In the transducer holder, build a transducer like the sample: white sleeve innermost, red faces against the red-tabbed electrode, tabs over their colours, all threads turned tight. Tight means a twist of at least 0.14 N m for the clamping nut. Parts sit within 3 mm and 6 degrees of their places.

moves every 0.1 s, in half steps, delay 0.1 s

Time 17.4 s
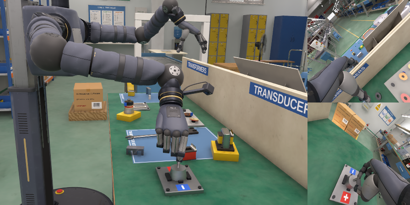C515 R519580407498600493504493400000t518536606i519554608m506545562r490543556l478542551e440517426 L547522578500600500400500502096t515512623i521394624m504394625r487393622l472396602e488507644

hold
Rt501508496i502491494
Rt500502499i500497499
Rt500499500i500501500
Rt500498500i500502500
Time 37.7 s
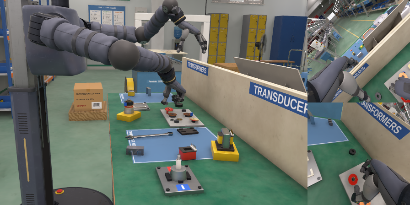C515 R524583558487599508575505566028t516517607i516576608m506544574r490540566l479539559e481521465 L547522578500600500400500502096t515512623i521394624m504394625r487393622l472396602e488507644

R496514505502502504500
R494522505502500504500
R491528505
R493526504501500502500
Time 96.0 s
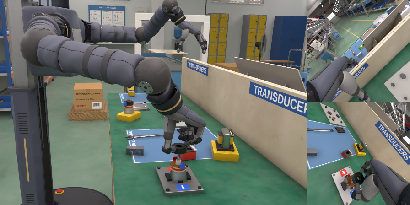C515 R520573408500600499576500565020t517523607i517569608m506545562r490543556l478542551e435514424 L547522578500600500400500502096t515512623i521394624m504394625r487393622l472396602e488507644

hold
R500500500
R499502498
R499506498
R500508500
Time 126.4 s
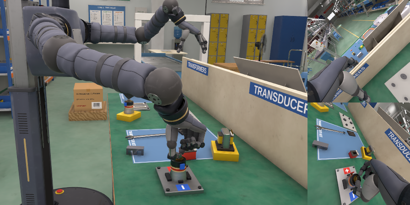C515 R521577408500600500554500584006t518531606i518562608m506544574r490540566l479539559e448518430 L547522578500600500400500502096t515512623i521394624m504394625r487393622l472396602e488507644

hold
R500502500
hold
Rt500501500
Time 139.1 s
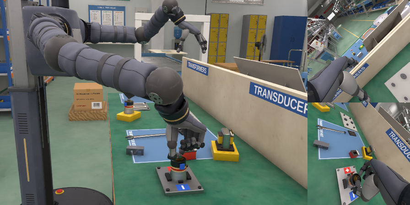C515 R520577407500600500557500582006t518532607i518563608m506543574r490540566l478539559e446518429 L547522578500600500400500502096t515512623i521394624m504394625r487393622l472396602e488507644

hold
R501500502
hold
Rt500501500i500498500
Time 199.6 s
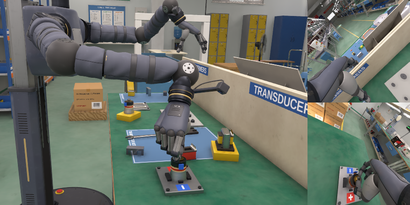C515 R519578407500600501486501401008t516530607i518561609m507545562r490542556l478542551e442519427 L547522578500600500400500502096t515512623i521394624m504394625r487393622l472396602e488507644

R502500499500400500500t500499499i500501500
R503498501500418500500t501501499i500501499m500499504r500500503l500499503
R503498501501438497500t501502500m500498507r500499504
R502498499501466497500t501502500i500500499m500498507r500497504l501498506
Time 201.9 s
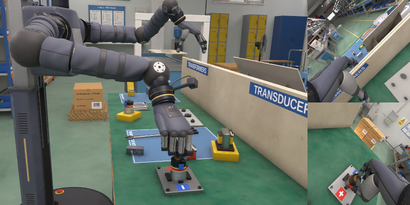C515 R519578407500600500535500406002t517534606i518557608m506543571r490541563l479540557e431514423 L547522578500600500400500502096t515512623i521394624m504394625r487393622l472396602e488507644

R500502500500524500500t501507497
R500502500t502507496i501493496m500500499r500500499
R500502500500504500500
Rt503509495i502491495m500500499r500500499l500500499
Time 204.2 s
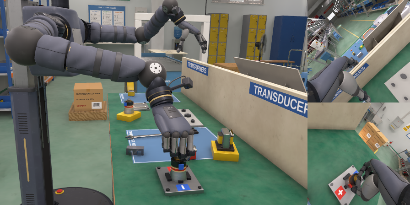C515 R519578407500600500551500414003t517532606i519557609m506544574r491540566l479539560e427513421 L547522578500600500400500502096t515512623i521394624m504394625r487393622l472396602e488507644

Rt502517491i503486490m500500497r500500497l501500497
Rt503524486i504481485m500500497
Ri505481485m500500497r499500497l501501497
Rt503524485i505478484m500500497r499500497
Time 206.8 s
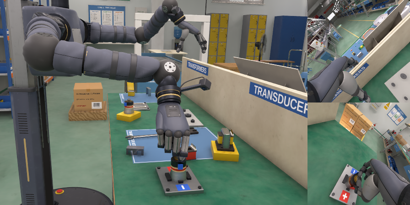C515 R519578407500600500513500401002t515534607i519557609m506545563r490543556l478542551e436517424 L547522578500600500400500502096t515512623i521394624m504394625r487393622l472396602e488507644

R500508500500490500500t506520488i504480486r500501500
R500508500501488502500t506517490i504483488
R500506500501488502500t505515491i503485489
Rt505514493i503486491
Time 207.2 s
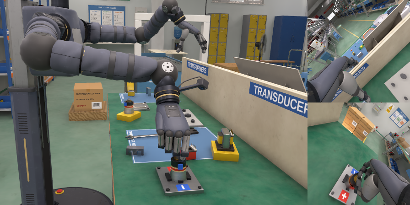C515 R519578407500600501521500402002t516534607i518557609m506545563r490543556l478542551e434516424 L547522578500600500400500502096t515512623i521394624m504394625r487393622l472396602e488507644

R500506500500498500500t505513494i503487492
Rt504512494i502488492
Rt504511495
hold
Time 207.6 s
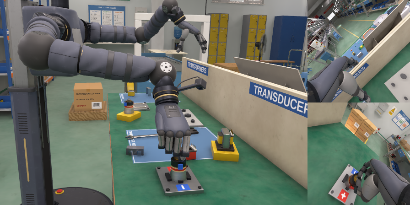C515 R519578407500600500523500403002t518534607i524556609m506545563r490543556l478542551e433516423 L547522578500600500400500502096t515512623i521394624m504394625r487393622l472396602e488507644

Rt503511495
Ri494489492
hold
hold
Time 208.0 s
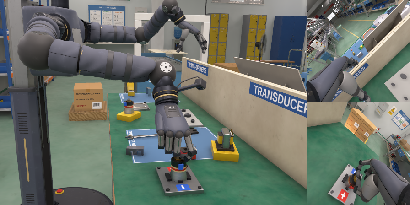C515 R519578407500600500523500403002t517534607i522556608m506545563r490543556l478542551e433516423 L547522578500600500400500502096t515512623i521394624m504394625r487393622l472396602e488507644

Rt505510495i500489493
Ri502490494
R502500499i502490494
hold
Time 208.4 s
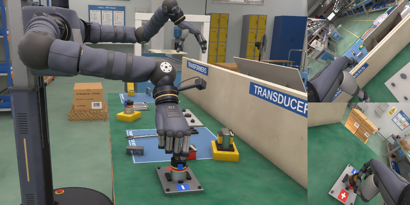C515 R519578407500600500523500403002t518534607i519557608m506545563r490543556l478542551e433516423 L547522578500600500400500502096t515512623i521394624m504394625r487393622l472396602e488507644

hold
hold
R500500500
hold
hold
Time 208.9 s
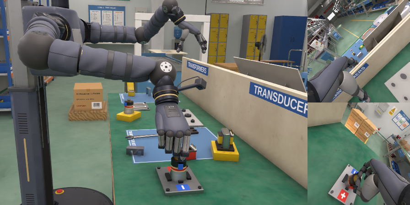C515 R519578407500600500523500403002t518534607i518557608m506545563r490543556l478542551e433516423 L547522578500600500400500502096t515512623i521394624m504394625r487393622l472396602e488507644

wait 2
Rt502506498i501495497
Rt500501500i500499500
Rt500499500i500501500
Rt500497500i499503500
Rt500495501i499504500
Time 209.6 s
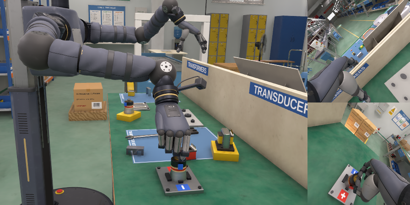C515 R519578407500600501523500403004t518532607i518558608m506545563r490543556l478542551e433516423 L547522578500600500400500502096t515512623i521394624m504394625r487393622l472396602e488507644

Rt500497500
Rt500500499i500503500m500499504r500499502l500499501
Rt500502499i500502499m500498507r500498506l501498505
R500502500m500498507r500499504l500499503
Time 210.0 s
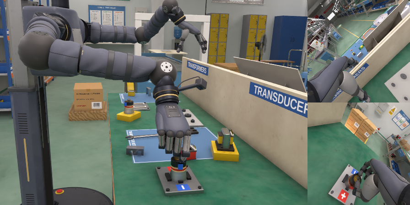C515 R519578407500600501523500403008t518530606i518562608m506544567r490542558l478541553e433516423 L547522578500600500400500502096t515512623i521394624m504394625r487393622l472396602e488507644

R500504500m500500506r500497504l501498503
R501506502500498500500m500501505r500498504l501498503
R501504502500494500500
R500500500500488500500
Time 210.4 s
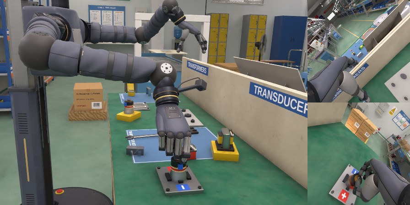C515 R520579407500600501525500403007t518531606i518563608m507544573r490539564l479538557e433516423 L547522578500600500400500502096t515512623i521394624m504394625r487393622l472396602e488507644

R500500500500484500500r500501502l500501501
R500500500498484501500t499500500
R500500500498486501500l500501501
R502500499500490500500t499500501
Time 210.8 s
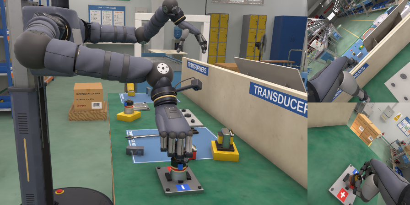C515 R520579407500600500536500407007t517531606i518563608m507544574r490540566l478539559e431515423 L547522578500600500400500502096t515512623i521394624m504394625r487393622l472396602e488507644

hold
hold
R500500500
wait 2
R500498500t500505500i500495500l501500501
R497498499
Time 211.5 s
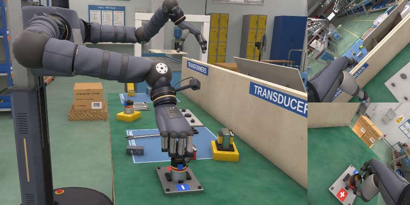C515 R520579407500600500538500407006t517532607i518562608m507544574r490540566l479539559e431515422 L547522578500600500400500502096t515512623i521394624m504394625r487393622l472396602e488507644

Rt501499499i501495500
hold
Rt500501498i500498498l500500499
Rt500505498i500496497m500500497r500500497l500500498
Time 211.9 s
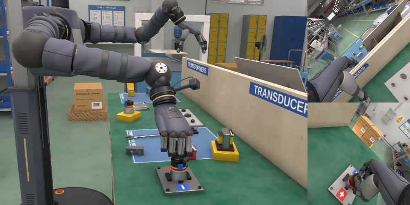C515 R519578407500600500538500407004t518532606i519557608m507544574r490540566l479539559e430515422 L547522578500600500400500502096t515512623i521394624m504394625r487393622l472396602e488507644

Rt501507497i501495497l500500497
Rm500500497r500500497
Rt500507497i501494497m500500497r500500497l501501498
R500500500500496500500m500500497r500500497l501501498
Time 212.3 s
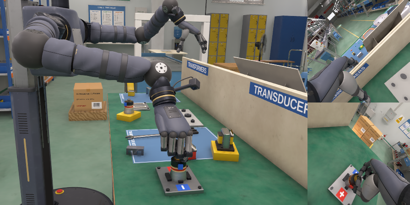C515 R519578407500600500538500407002t518534606i519557607m507544570r490540562l479540556e430515422 L547522578500600500400500502096t515512623i521394624m504394625r487393622l472396602e488507644

R500500500500494500500m500500497r500500497l501501498
R500500500500492500500m500500497r500500497l500500498
R500500500500492500500
Ri501493497m500500497r500501497l500500498
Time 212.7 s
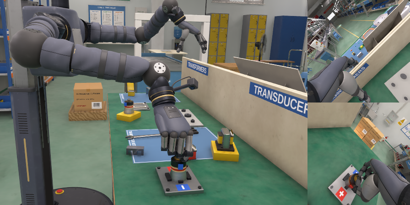C515 R519578407500600500543500410002t518534606i518558607m507544566r490540559l479540554e429515422 L547522578500600500400500502096t515512623i521394624m504394625r487393622l472396602e488507644

hold
hold
Rm500501498r500501499l500501499
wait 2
Rt500503498i501497498
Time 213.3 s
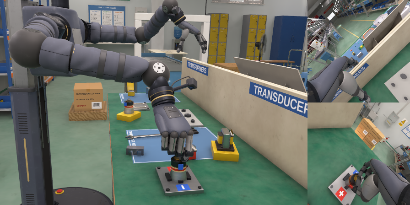C515 R519578407500600500543500410003t518533606i518558608m507544563r490542556l478541551e429514422 L547522578500600500400500502096t515512623i521394624m504394625r487393622l472396602e488507644

R500500500t500500499i500499500m500499501
Rt500498500i500502500l500499500
Rt500497500i500503500
Rt500496501i499504500
Rt500493500i499509500m500500503r500499502l501500502
R500498500t499486501i498516500m500500506r500497503l501499503
Rt498486502i498516501m500499507r500499506
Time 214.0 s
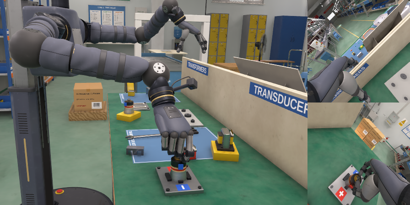C515 R519578407500600500543500410013t518526606i517566608m507544565r490541557l478540553e429514422 L547522578500600500400500502096t515512623i521394624m504394625r487393622l472396602e488507644

Rm500500506r500500504l500499505
R500500500m500500504r500500503
Rm499500503r500500502l500500504
Rr500500502
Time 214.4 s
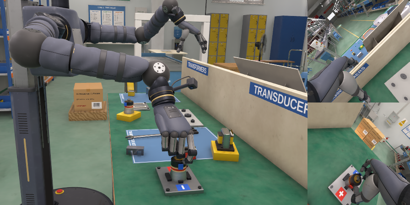C515 R520578407500600500543500410032t516515608i516579609m507543573r491540563l478539558e429514422 L547522578500600500400500502096t515512623i521394624m504394625r487393622l472396602e488507644

Rm500500501r500500502
Rr500500502
R500492500
R500482500
R496466509500494500500
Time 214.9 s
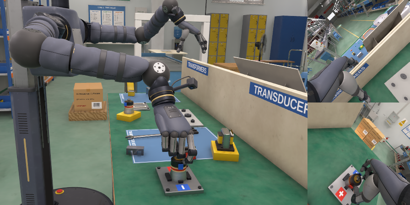C515 R520577407500600500543500410032t516514608i516579609m506543574r491540566l478539559e429514422 L547522578500600500400500502096t515512623i521394624m504394625r487393622l472396602e488507644

R490450528500484500500
R483442547500474500500
R479442560500466500500
R477448566500462500500
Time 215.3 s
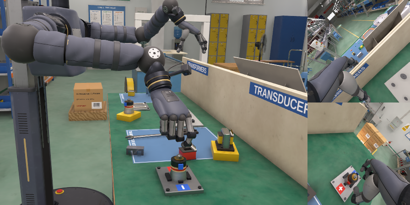C515 R517566414500600500556500417032t516514608i516579609m506543574r491540566l478539559e422509420 L547522578500600500400500502096t515512623i521394624m504394625r487393622l472396602e488507644

R477454566500462500500
R480464553503470501500
R487476536503480501500
R494488519500488500500
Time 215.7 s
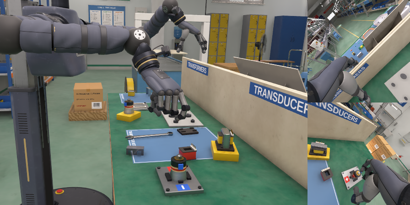C515 R512557427500600500575500434032t516514608i516579609m506543574r491540566l478539559e416506419 L547522578500600500400500502096t515512623i521394624m504394625r487393622l472396602e488507644

R499496507
hold
hold
hold
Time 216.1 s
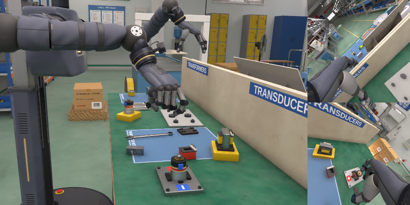C515 R512556429500600500577500436032t516514608i516579609m506543574r491540566l478539559e415506419 L547522578500600500400500502096t515512623i521394624m504394625r487393622l472396602e488507644

hold
hold
hold
hold
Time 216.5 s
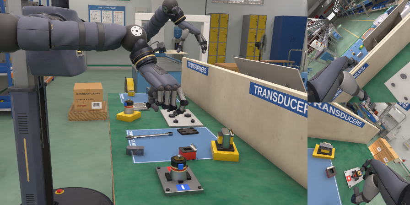C515 R512556429500600500577500436032t516514608i516579609m506543574r491540566l478539559e415506419 L547522578500600500400500502096t515512623i521394624m504394625r487393622l472396602e488507644

hold
hold
hold
hold
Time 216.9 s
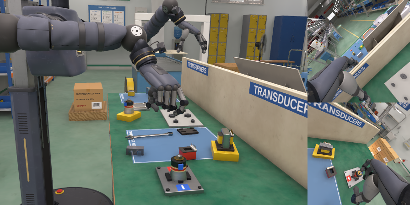C515 R512556429500600500577500436032t516514608i516579609m506543574r491540566l478539559e415506419 L547522578500600500400500502096t515512623i521394624m504394625r487393622l472396602e488507644

done
